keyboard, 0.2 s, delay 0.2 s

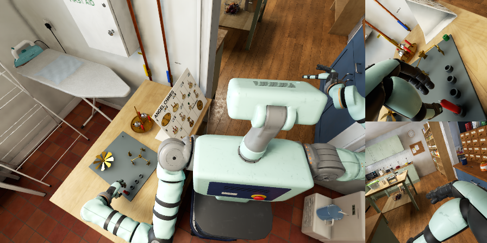R 536 569 615, -52 37 77, 82 -3 57, 81, tips 13 -10 103, 18 89 104, 3 90 105. L -361 910 201, 2 99 11, -22 11 -97, 24, tips 13 -21 104, 20 -58 106, 6 -58 105. Base. Camera 1871, -5 83 55, 100 6 0

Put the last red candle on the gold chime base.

L> w1
